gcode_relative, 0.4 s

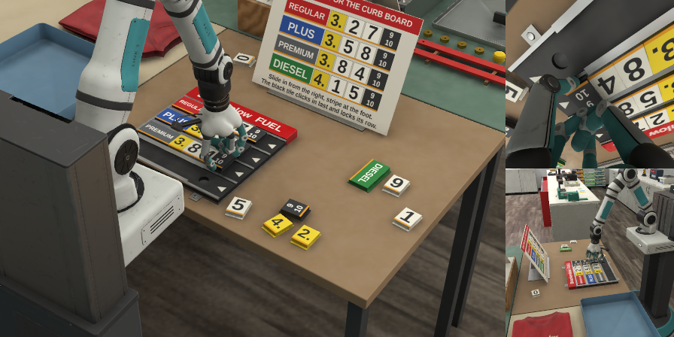R 464 10 43, 7 -3 -100, 100 -4 7, 49, tips 0 -40 149, -20 7 93, 16 23 147, -17 24 148, 13 4 121. Base. Camera -823 -895 1280, 65 42 -63, 54 -84 0

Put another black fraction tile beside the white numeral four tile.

G91 G1 X-0.5 Y0.9 Z-1.9 A0.2 B0.8 C0.0 S33.9
